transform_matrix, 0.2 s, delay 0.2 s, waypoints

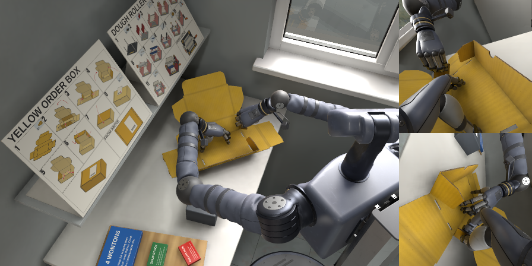R 597 -63 53, 52 -7 -85, 2 100 -8, 0, tips 12 39 124, 20 52 126, 5 51 123, -13 48 122, -27 49 109. L 587 86 14, 2 -3 -100, 14 99 -3, 96, tips 17 14 122, 21 -106 124, 4 -110 124, -13 -107 122, -28 -104 102. Base. Camera -261 660 1286, 56 -33 -76, -51 -86 0
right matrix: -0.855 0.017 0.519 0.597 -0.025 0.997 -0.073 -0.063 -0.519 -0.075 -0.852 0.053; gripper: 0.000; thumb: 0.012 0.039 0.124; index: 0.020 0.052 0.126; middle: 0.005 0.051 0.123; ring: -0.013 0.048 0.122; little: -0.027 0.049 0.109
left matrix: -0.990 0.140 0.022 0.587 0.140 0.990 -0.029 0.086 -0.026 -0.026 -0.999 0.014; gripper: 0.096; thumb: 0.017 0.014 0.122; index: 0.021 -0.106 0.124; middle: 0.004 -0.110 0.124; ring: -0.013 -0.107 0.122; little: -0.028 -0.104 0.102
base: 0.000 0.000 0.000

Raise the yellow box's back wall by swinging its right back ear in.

right matrix: -0.836 0.027 0.549 0.586 -0.026 0.996 -0.088 -0.060 -0.549 -0.087 -0.831 0.032; thumb: 0.021 0.074 0.106; index: 0.019 0.030 0.116; middle: 0.004 0.046 0.121; ring: -0.012 0.042 0.120
left matrix: -0.991 0.136 0.001 0.586 0.136 0.990 0.024 0.095 0.002 0.024 -1.000 -0.013; gripper: 0.092; thumb: 0.017 0.008 0.123; index: 0.021 -0.105 0.124; middle: 0.005 -0.078 0.127
